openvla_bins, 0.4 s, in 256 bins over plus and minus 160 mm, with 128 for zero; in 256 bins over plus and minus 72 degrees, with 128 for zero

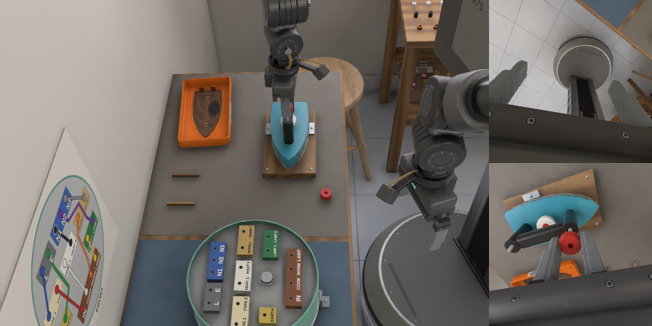R 100 -133 1346, 10 62 78, -14 79 -60, 27. L 309 95 1011, 10 62 78, -27 -74 62, 110. Base. Camera 1930, -10 -62 -78

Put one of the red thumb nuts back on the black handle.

130 139 142 128 128 128 27 128 128 128 128 128 128 255 128 128 128
